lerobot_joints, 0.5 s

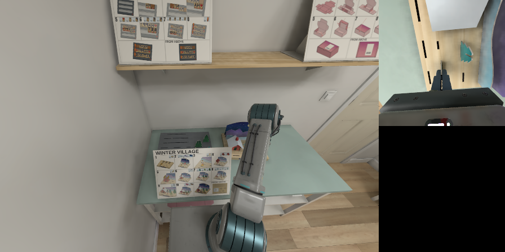R joints 24 59 -23 79 28 48 39, 540 -371 68, 0 2 -100, 100 -9 0, 2. Torso joints 593. Base. Head -3 43. Camera 6 146 810, 73 -4 -68, -5 -100 0
{"j1.pos": 24.2, "j2.pos": 59.3, "j3.pos": -22.7, "j4.pos": 79.3, "j5.pos": 27.8, "j6.pos": 47.5, "j7.pos": 39.1, "grip.pos": 2, "t1.pos": 592.8, "forward.pos": 0.0, "left.pos": 0.0, "turn_left.pos": 0.0, "pan.pos": -2.8, "tilt.pos": 43.0}

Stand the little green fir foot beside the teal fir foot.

{"j1.pos": 24.3, "j2.pos": 59.5, "j3.pos": -22.6, "j4.pos": 79.4, "j5.pos": 27.9, "j6.pos": 47.1, "j7.pos": 39.0, "grip.pos": 16, "t1.pos": 592.7, "forward.pos": 0.0, "left.pos": 0.0, "turn_left.pos": 0.0, "pan.pos": -2.7, "tilt.pos": 43.0}
